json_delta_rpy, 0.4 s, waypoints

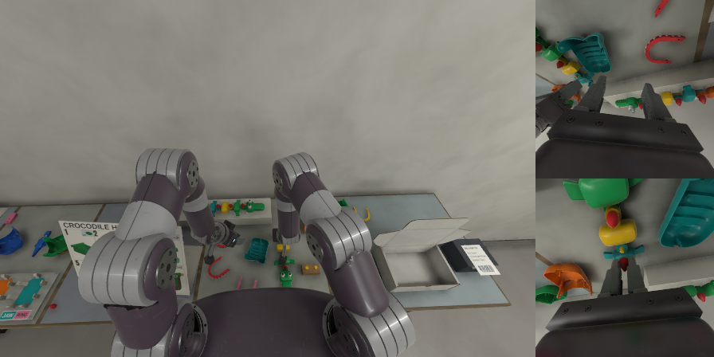R 414 -82 58, 41 1 -91, 0 100 1, 15. L 385 114 131, 35 -24 -91, 57 82 1, 63. Base. Head -2 49. Camera 20 -2 892, 65 -3 -76, -4 -100 0

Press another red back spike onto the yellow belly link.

{"right": {"position": {"x": 0.8, "y": -2.0, "z": -0.8}, "grip": 0.00}, "left": {"position": {"x": 0.0, "y": 0.2, "z": -0.1}}, "base": {"forward": 0.1, "left": 0.0, "turn_left": 0.0}}
